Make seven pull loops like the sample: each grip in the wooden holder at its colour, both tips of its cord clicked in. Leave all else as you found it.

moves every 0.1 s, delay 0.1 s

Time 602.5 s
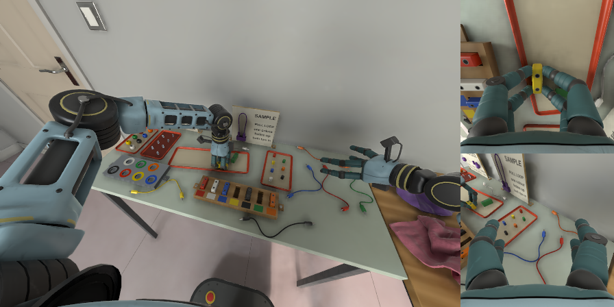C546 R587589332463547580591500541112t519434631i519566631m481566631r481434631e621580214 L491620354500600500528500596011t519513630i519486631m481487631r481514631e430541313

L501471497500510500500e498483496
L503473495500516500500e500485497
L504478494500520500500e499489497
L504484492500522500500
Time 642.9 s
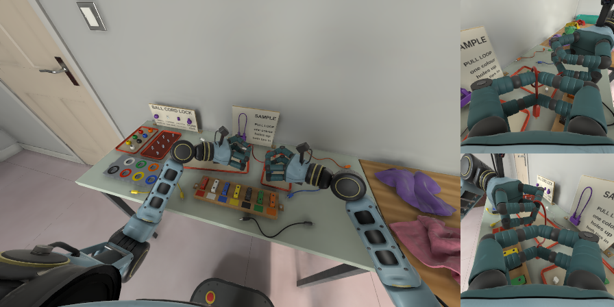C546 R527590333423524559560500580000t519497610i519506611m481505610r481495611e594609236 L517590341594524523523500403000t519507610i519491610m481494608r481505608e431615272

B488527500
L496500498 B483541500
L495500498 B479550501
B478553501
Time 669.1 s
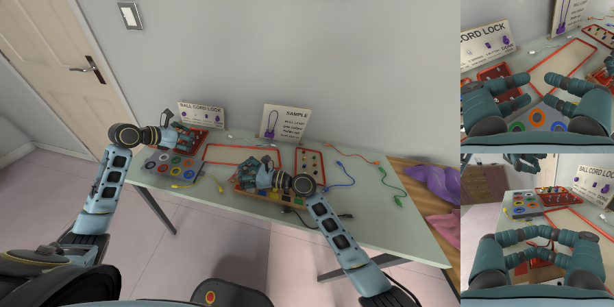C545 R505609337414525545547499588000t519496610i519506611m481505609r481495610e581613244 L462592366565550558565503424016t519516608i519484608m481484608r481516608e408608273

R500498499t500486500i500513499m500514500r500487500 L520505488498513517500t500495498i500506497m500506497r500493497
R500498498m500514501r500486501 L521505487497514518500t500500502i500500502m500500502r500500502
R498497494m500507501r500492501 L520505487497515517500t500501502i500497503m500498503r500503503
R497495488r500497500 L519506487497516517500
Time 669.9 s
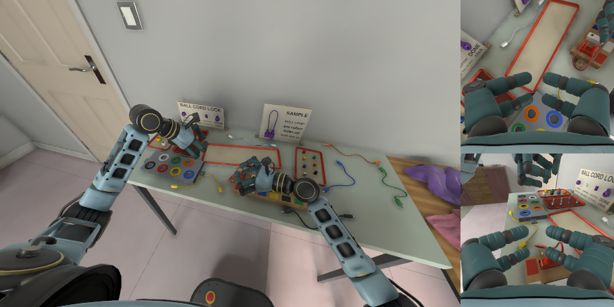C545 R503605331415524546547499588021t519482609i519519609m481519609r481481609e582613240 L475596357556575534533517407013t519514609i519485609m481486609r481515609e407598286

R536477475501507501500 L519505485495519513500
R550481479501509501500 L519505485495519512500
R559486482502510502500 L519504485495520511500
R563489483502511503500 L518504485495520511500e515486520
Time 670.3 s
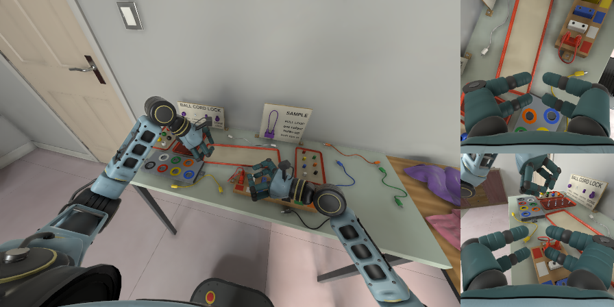C545 R515597323418523553554500584021t519482609i519519609m481518609r481482609e589612231 L481598352550585518510515402013t519514609i519485609m481486609r481515609e411594294

R565490483502511503500 L518504485494520510500e512482520
R563491483502510503500 L518504485494520509500e509479520
R555493486502509503500 L517504485493521508500e509479519
R543494489502507502500 L516504486493521507500e510479518
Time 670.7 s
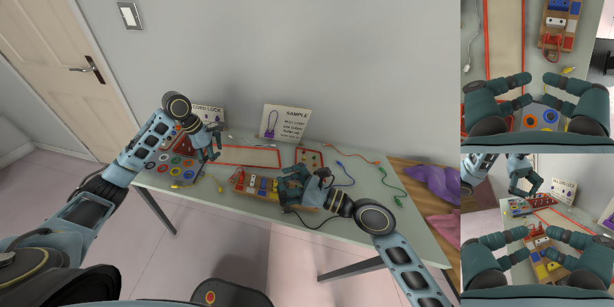C546 R541597317424520562563500578021t519482609i519519609m481518609r481482609e604609215 L491602346542591503487509401013t519514609i519485609m481486609r481515609e420592298

R527497493 L514503488494518505500e510483514
L510503490495514504500e508486511
L506502493
hold
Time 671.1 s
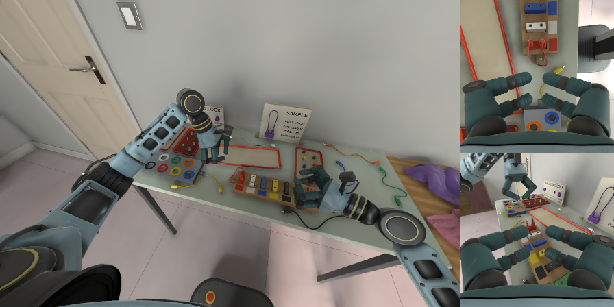C545 R544593315427518566567500574021t519482609i519519609m481518609r481482609e600604207 L491600343535593488466501406013t519514609i519485609m481486609r481515609e418583305

hold
hold
hold
B503500500
B512499500
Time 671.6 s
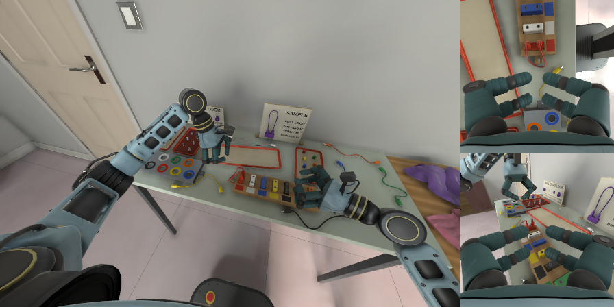C545 R545592316427518566568500574021t519482609i519519609m481518609r481482609e600604207 L492600342535593487464500407013t519514609i519485609m481486609r481515609e419582306

B526499500
R501502502 B538499500
B547499500
B552498500
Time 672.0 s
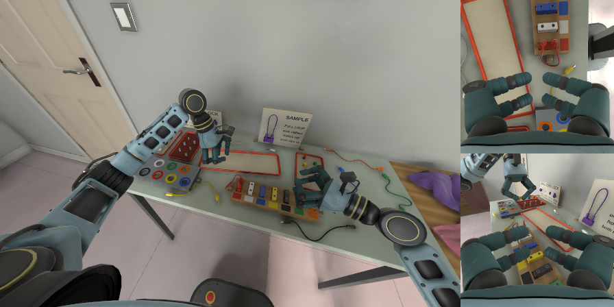C545 R547591320427518566567500574021t519482609i519519609m481518609r481482609e603603210 L494599346535593487465500406013t519514609i519485609m481486609r481515609e421581307

B554498501
B550498501
B543499500
B532499500
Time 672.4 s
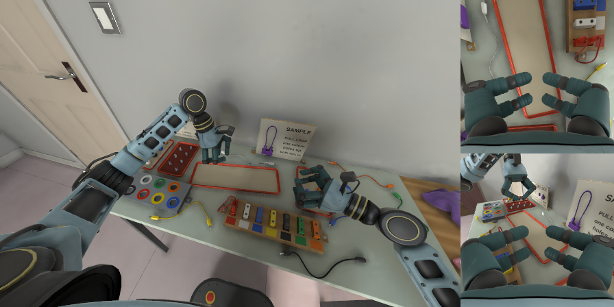C545 R547594318427518566567500574021t519482609i519519609m481518609r481482609e602604207 L493601344535593487465500406013t519514609i519485609m481486609r481515609e420583304

B519499500
hold
hold
hold
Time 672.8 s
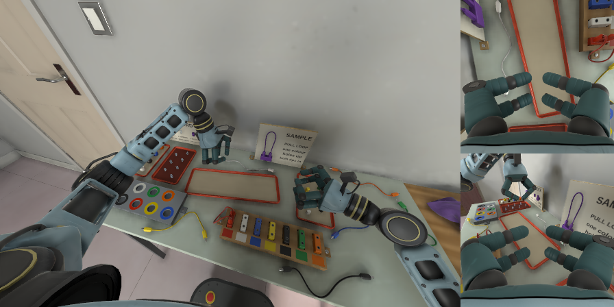C546 R546594314427518566567500574021t519482609i519519609m481518609r481482609e601605206 L492602341535593487465500406013t519514609i519485609m481486609r481515609e420584304

hold
hold
hold
hold
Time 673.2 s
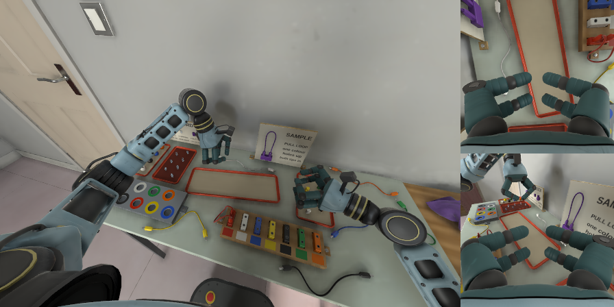C545 R546594315427518566567500574021t519482609i519519609m481518609r481482609e602605207 L493602342535593487465500406013t519514609i519485609m481486609r481515609e420584305

L502503508e502494504
L505506519e506488508
L510511534e517486512
L512517544
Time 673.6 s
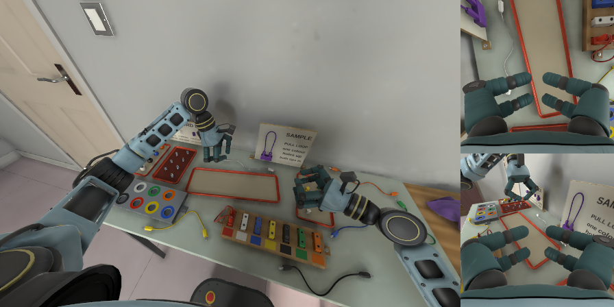C545 R546594315427518566567500574021t519482609i519519609m481518609r481482609e602605207 L494603345535593487465500406013t519514609i519485609m481486609r481515609e421582306

L512528545
L511538540
L508540529
L505535520
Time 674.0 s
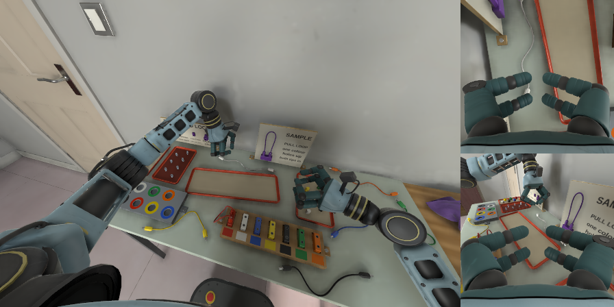C545 R546594315427518566567500574021t519482609i519519609m481518609r481482609e602605207 L498612359535593486464499407013t519514609i519485609m481485609r481515609e430579310

L502523511
hold
hold
hold
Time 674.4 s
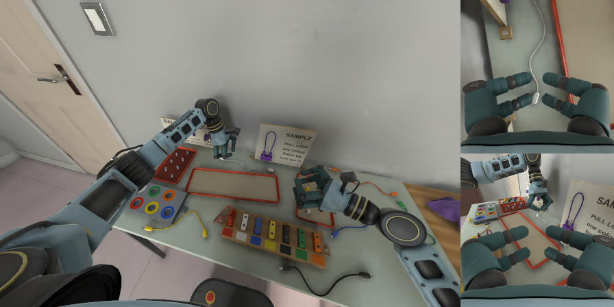C545 R546594315427518566567500574021t519482609i519519609m481518609r481482609e602605207 L499619363535593487465500406013t519514609i519485609m481485609r481515609e434580310

hold
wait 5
L500508499500501500500
L500517498
L501524498
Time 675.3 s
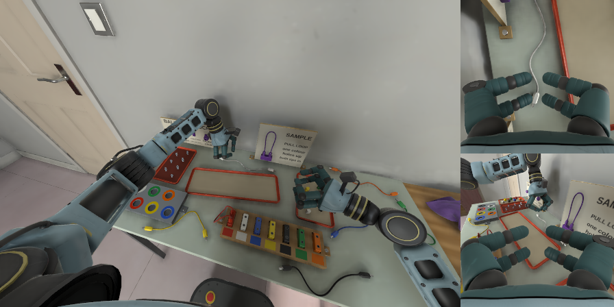C545 R546594315427518566567500574021t519482609i519519609m481518609r481482609e602605207 L499619363535593487465500406013t519514609i519485609m481485609r481515609e434580310

L501526499
L500522499
L500517499
hold
